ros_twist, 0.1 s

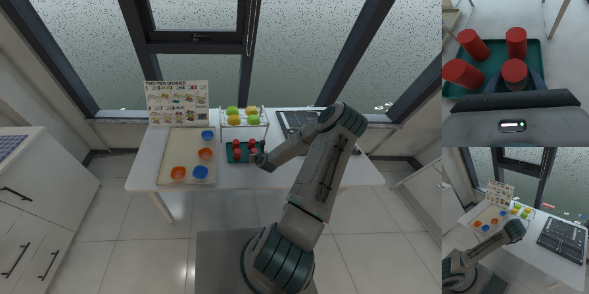R 613 -85 23, 77 6 -63, 8 -100 0, 57. Base. Camera 2 145 791, 66 -4 -75, -6 -100 0

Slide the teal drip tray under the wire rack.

twist: {linear: {x: -0.050, y: -0.007, z: 0.078}, angular: {x: 0.00, y: 0.00, z: 0.00}}
gripper: {position: 0.057}
cmd_vel: {linear: {x: 0.000, y: 0.000}, angular: {z: 0.00}}
